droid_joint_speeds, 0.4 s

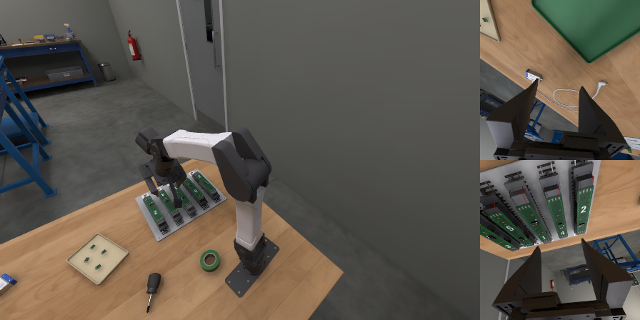R joints 9 3 104 45 94 16, 420 -241 974, 49 1 -87, 12 99 8, 75. L joints -11 -8 110 56 80 16, 350 315 985, 40 -10 -91, -38 89 -26, 75. Camera -101 -63 1507, 53 -57 -63, -73 -68 0

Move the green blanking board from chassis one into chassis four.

[0.00, -0.24, 0.19, -0.10, 0.00, 0.00, 0.01, 0.00, 0.00, 0.00, 0.00, 0.00, 0.00, 0.00]
